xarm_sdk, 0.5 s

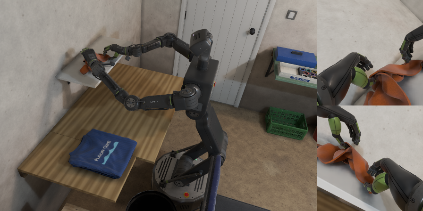R 692 -92 372, 67 5 -74, 74 5 67, 29, tips 15 25 124, 21 69 125, 4 69 125, -12 70 121, -28 72 109. L 757 37 425, 61 -55 -58, -43 39 -82, 30, tips 15 -24 124, 21 -69 126, 4 -70 126, -13 -70 121, -28 -72 109. Base. Camera -79 1359 1327, 19 -74 -65, -95 -30 7
right.set_servo_cartesian([692.1, -92.3, 372.1, 137.8, -0.3, 94.1])
right.set_gripper_position(259)
right.move_thumb(14.7, 24.8, 124.4)
right.move_index(20.8, 69.2, 125.2)
right.move_middle(4.1, 68.9, 125.2)
right.move_ring(-12.1, 69.6, 121.5)
right.move_little(-27.9, 71.8, 109.3)
left.set_servo_cartesian([757.3, 37.3, 425.0, -125.2, 0.1, -131.9])
left.set_gripper_position(270)
left.move_thumb(15.2, -24.2, 124.5)
left.move_index(21.2, -69.4, 125.6)
left.move_middle(3.8, -69.9, 125.8)
left.move_ring(-12.6, -69.8, 121.5)
left.move_little(-27.6, -71.8, 109.1)
base.move(0.0, 0.0, 0.0)

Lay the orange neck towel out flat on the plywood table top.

right.set_servo_cartesian([695.2, -92.0, 368.6, 149.0, 0.0, 94.1])
right.set_gripper_position(263)
right.move_thumb(14.9, 24.6, 124.4)
right.move_index(21.0, 69.7, 125.3)
right.move_middle(4.1, 69.0, 125.3)
right.move_little(-27.8, 71.4, 109.6)
left.set_servo_cartesian([758.6, 40.4, 429.0, -125.2, 0.1, -131.9])
left.move_thumb(15.3, -23.9, 124.5)
left.move_index(21.2, -69.5, 125.8)
left.move_middle(3.9, -69.8, 125.8)
left.move_ring(-12.6, -70.2, 121.5)
left.move_little(-27.5, -71.6, 109.1)
base.move(0.0, 0.1, 0.0)
